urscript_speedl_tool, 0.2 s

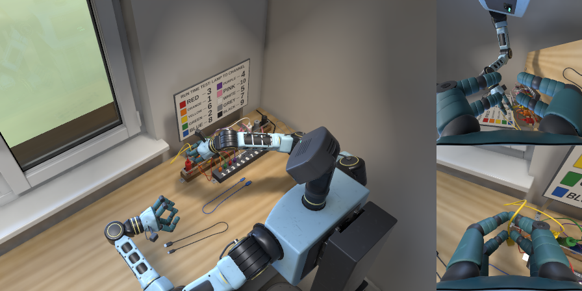R -126 1081 1049, -68 65 33, 44 0 90, 0, tips 19 -7 130, 19 4 131, -19 8 130, -19 -8 130. L -152 1037 738, 91 0 41, 8 98 -16, 20, tips 19 18 109, 19 -18 109, -19 -18 109, -19 19 109. Base. Camera 1294, -1 70 71, 100 2 0

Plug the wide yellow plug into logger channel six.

speedl(in_tool([-0.054, 0.259, -0.073, -0.29, 0.06, 0.25]), a=5) # right
rq_move(254) # right
set_thumb([0.000, 0.000, 0.000]) # right
set_index([0.000, 0.000, 0.000]) # right
set_middle([0.000, 0.000, 0.000]) # right
set_ring([0.000, 0.000, 0.000]) # right
speedl(in_tool([0.005, 0.000, 0.000, 0.00, 0.00, 0.00]), a=5) # left
rq_move(209) # left
set_thumb([0.000, 0.000, 0.000]) # left
set_index([0.000, 0.000, 0.000]) # left
set_middle([0.000, 0.000, 0.000]) # left
set_ring([0.000, 0.000, 0.000]) # left
set_base([0.000, 0.000, 0.00])
